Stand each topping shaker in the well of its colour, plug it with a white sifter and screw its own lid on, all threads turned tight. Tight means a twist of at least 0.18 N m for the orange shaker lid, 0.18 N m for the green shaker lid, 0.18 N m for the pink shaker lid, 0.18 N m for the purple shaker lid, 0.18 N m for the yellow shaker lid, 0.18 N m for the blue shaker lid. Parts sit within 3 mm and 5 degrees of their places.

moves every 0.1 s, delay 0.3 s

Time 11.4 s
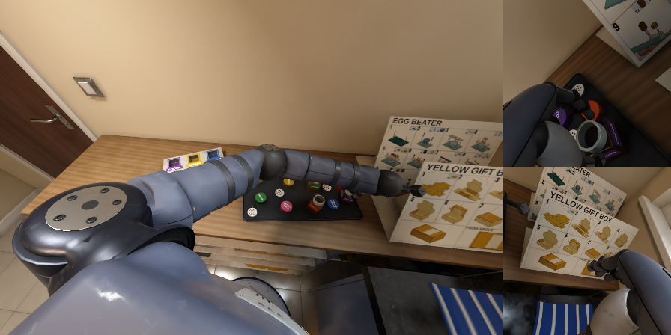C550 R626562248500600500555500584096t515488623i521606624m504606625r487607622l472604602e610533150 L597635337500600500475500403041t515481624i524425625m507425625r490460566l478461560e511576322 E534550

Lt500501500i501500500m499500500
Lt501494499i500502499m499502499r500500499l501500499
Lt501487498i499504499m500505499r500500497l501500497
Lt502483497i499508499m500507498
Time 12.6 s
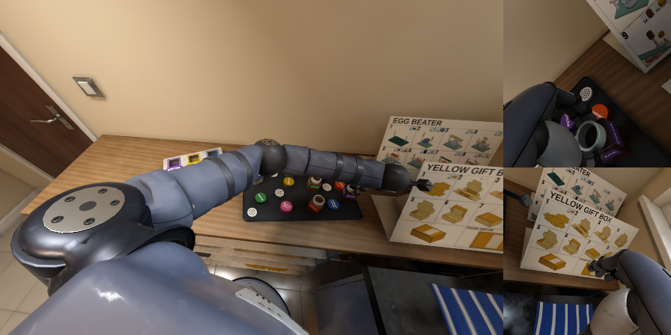C550 R626562248500600500555500584096t515488623i521606624m504606625r487607622l472604602e610533149 L596626338500600500479500402031t515477624i524432625m506431625r490460560l479461555e510572325 E534550

L439488515500495501500i499508498m500508498r500499499l500499498e450499528
L437497515500495501500e446503524
L437500515499494500500e445503519
L437502515499494501500r499499499l500499499e443502515
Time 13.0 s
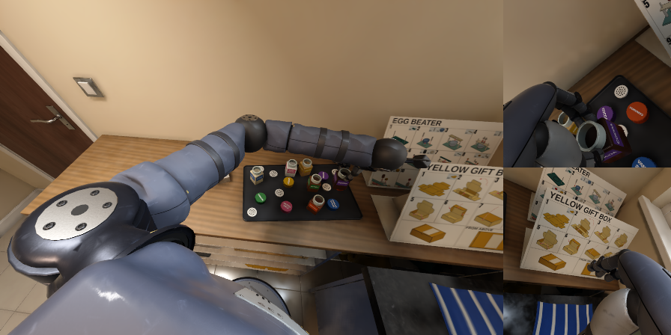C550 R626562248500600500555500584096t515488623i521606624m504606625r487607622l472604602e610533150 L579610342501600500486500401031t515477624i524432625m506431625r490459558l479460553e496564337 E534550

L437502515500495501500e441501511
L436503514500495501500e441501506
L437502514499495501500e439498502
L437501515499494500500e438494497
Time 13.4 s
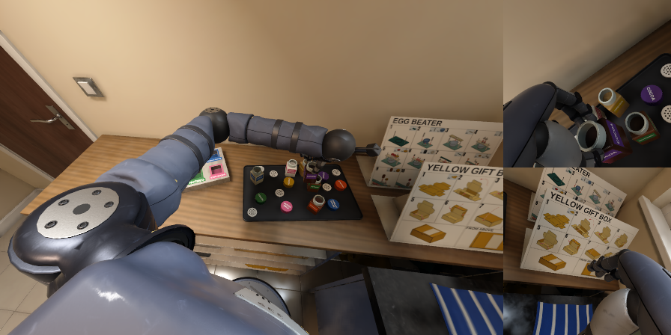C550 R626562248500600500555500584096t515488623i521606624m504606625r487607622l472604602e610533150 L552609348501600500494500400031t515477624i524432625m506431625r490458557l478459551e472565346 E534550

L438501515500494500500e437493492
L438501515500495501500e438490487
L438501514500495501500
L438502514500495500500
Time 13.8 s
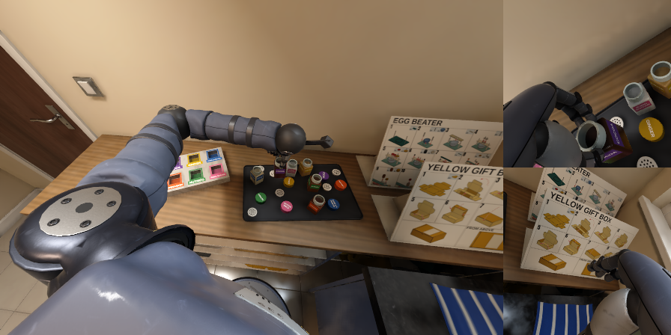C550 R626561248500600500555500584096t515488623i521606624m504606625r487607622l472604602e611533150 L524610354500600500502500400031t515477624i524432625m506431625r490458556l478458550e445564347 E534550

L438502514500495500500
L438501515500495501500
L438501515500495501500
L438501514500494500500
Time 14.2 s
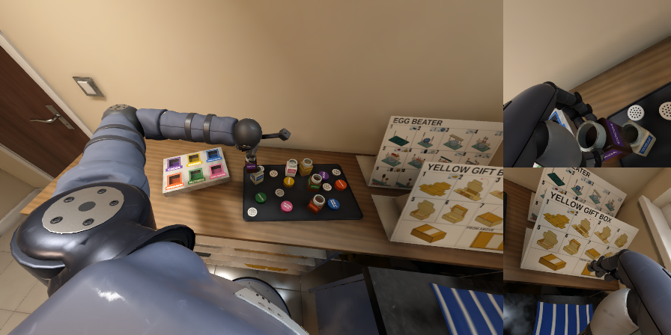C550 R626561248500600500555500584096t515488623i521606624m504606625r487607622l472604602e611533150 L496611361500600500510500401031t515477624i524432625m506431625r490458556l478458550e417559338 E534550

L438501514500494500500
L438501515500495500500
L438501515500495500500
L438501514500495500500
